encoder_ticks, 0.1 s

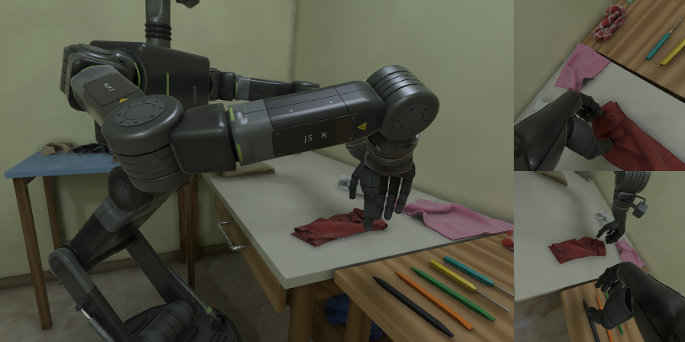R joints 74 31 -56 64 96 -83 -58, 573 -160 938, 0 0 -100, 8 100 0, 37, tips 15 21 124, 21 73 125, 4 73 125, -12 73 122, -28 75 109. L joints 88 26 -95 85 61 -82 91, 562 113 882, -18 -10 -98, -86 -46 20, 46, tips 15 -17 124, 21 -77 125, 4 -77 125, -12 -78 121, -28 -80 109. Torso joints 281. Base. Camera 553 -667 1139, -34 90 -26, 93 36 4
2884,2398,1413,2780,3135,1098,1387,37,15,21,124,21,73,125,4,73,125,-12,73,122,-28,75,109,3054,2339,967,3014,2741,1111,3087,46,15,-17,124,21,-77,125,4,-77,125,-12,-78,121,-28,-80,109,281,0,0,2048

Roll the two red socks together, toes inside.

2884,2398,1413,2780,3135,1098,1387,37,15,21,124,21,73,125,4,72,125,-12,72,121,-27,76,109,3053,2339,971,2996,2748,1120,3064,46,15,-16,124,21,-77,125,4,-78,125,-12,-77,121,-27,-80,109,281,0,0,2048
